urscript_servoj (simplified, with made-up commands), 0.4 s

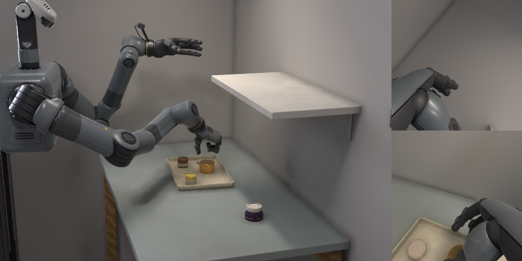R joints 59 10 -57 74 33 -62 74, 646 167 78, -8 38 -92, 100 7 -6, 31, tips 17 14 124, 26 79 125, 6 44 75, -13 40 67. L joints 25 34 1 136 13 -72 112, 585 236 454, 76 -64 -11, -64 -76 -5, 96, tips 17 13 122, 29 -106 124, 6 -107 125, -18 -107 121. Torso joints 589. Camera 403 -1861 754, 9 96 -28, 100 -10 0
right: servoj([1.0312, 0.1803, -0.9931, 1.2886, 0.5697, -1.0826, 1.2850])
right: rq_move(173)
right: set_thumb([0.017, 0.014, 0.124])
right: set_index([0.026, 0.079, 0.125])
right: set_middle([0.006, 0.044, 0.075])
right: set_ring([-0.013, 0.040, 0.067])
left: servoj([0.4392, 0.5953, 0.0245, 2.3755, 0.2314, -1.2627, 1.9474])
left: rq_move(0)
left: set_thumb([0.017, 0.013, 0.122])
left: set_index([0.029, -0.106, 0.124])
left: set_middle([0.006, -0.107, 0.125])
left: set_ring([-0.018, -0.107, 0.121])
set_torso([0.589])

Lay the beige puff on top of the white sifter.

right: servoj([1.0572, 0.1371, -1.0071, 1.2427, 0.5906, -1.0524, 1.2685])
right: rq_move(174)
right: set_ring([-0.013, 0.040, 0.066])
